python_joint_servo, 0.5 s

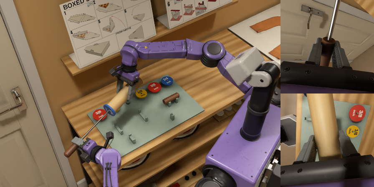R joints 108 13 73 54 97 95 -79, 629 -35 219, 1 31 -95, 100 -4 0, 51. L joints 102 67 63 115 -6 48 -1, 644 267 178, 95 -8 -31, -31 -10 -94, 27. Torso joints 755. Base. Camera -110 776 1365, 43 -54 -73, -81 -59 -4
right.servo_j([1.888, 0.233, 1.282, 0.945, 1.687, 1.655, -1.375])
right.gripper.move(0.051)
left.servo_j([1.783, 1.163, 1.104, 2.014, -0.106, 0.843, -0.016])
left.gripper.move(0.027)
torso.move(0.755)
base.move(0.000, 0.000, 0.000)

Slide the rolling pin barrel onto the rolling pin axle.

right.servo_j([1.872, 0.145, 1.291, 0.872, 1.688, 1.653, -1.356])
right.gripper.move(0.041)
left.servo_j([1.803, 0.933, 1.118, 2.035, -0.119, 1.100, -0.021])
left.gripper.move(0.017)
torso.move(0.753)
